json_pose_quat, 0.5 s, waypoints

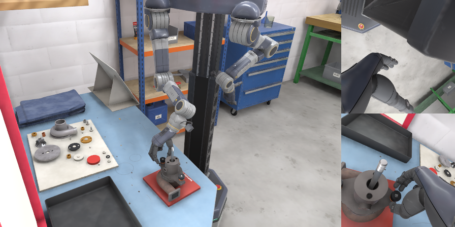R 484 25 100, 10 10 -99, 72 -69 0, 33, tips 15 23 124, 23 71 125, 6 71 125, -10 40 66, -22 39 59. L -148 186 189, -91 39 -14, -2 29 96, 96, tips 15 12 123, 21 -106 124, 4 -106 125, -13 -107 122, -28 -104 102. Base. Camera 1327 423 869, -79 -35 -50, -42 91 3
{"right": {"position": [0.484, 0.025, 0.100], "rotation": [0.027, -0.918, -0.390, -0.067], "gripper": 0.033, "thumb": [0.015, 0.023, 0.124], "index": [0.023, 0.071, 0.125], "middle": [0.006, 0.071, 0.125], "ring": [-0.010, 0.040, 0.066], "little": [-0.022, 0.039, 0.059]}, "left": {"position": [-0.148, 0.186, 0.189], "rotation": [0.429, 0.331, -0.678, -0.497], "gripper": 0.096, "thumb": [0.015, 0.012, 0.123], "index": [0.021, -0.106, 0.124], "middle": [0.004, -0.106, 0.125], "ring": [-0.013, -0.107, 0.122], "little": [-0.028, -0.104, 0.102]}, "base": [0.000, 0.000, 0.000]}

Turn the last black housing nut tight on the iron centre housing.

{"right": {"position": [0.501, 0.057, 0.210], "rotation": [-0.007, -0.823, -0.567, -0.036], "thumb": [0.015, 0.022, 0.124], "little": [-0.021, 0.039, 0.060]}}
